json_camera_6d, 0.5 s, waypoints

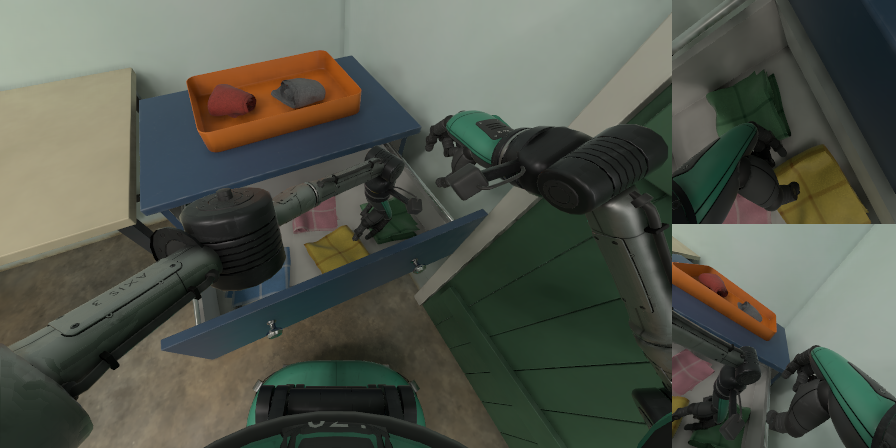R 171 -104 422, -9 20 98, -22 -96 18, 32, tips 15 14 124, 15 79 126, 6 43 74, -10 40 65, -22 40 59. L 72 32 658, -52 73 44, -64 0 -76, 24, tips 15 -20 124, 15 -75 125, 7 -44 74, -10 -40 66, -21 -40 59. Base. Head 0 45. Camera 1201, 0 -54 -84
{"right": {"position": [0.171, -0.104, 0.422], "rotation": [-0.972, 0.197, -0.129, -0.218, -0.960, 0.177], "gripper": 0.032, "thumb": [0.015, 0.014, 0.124], "index": [0.015, 0.079, 0.126], "middle": [0.006, 0.043, 0.074], "ring": [-0.010, 0.040, 0.065], "little": [-0.022, 0.040, 0.059]}, "left": {"position": [0.072, 0.032, 0.658], "rotation": [0.561, 0.678, -0.475, -0.644, -0.002, -0.765], "gripper": 0.024, "thumb": [0.015, -0.020, 0.124], "index": [0.015, -0.075, 0.125], "middle": [0.007, -0.044, 0.074], "ring": [-0.010, -0.040, 0.066], "little": [-0.021, -0.040, 0.059]}, "base": [0.000, 0.000, 0.000], "head": [0.001, 0.786]}

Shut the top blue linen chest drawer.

{"right": {"position": [0.171, -0.104, 0.421], "rotation": [-0.972, 0.197, -0.130, -0.218, -0.960, 0.177], "gripper": 0.032, "thumb": [0.015, 0.014, 0.124], "index": [0.015, 0.080, 0.126], "middle": [0.006, 0.043, 0.074], "ring": [-0.010, 0.040, 0.065], "little": [-0.021, 0.040, 0.059]}, "left": {"position": [0.081, 0.026, 0.657], "rotation": [0.560, 0.677, -0.477, -0.655, 0.010, -0.755], "gripper": 0.025, "thumb": [0.015, -0.020, 0.124], "index": [0.015, -0.075, 0.125], "middle": [0.007, -0.044, 0.074], "ring": [-0.010, -0.040, 0.065], "little": [-0.021, -0.040, 0.059]}, "base": [0.000, 0.000, 0.000], "head": [0.002, 0.786]}
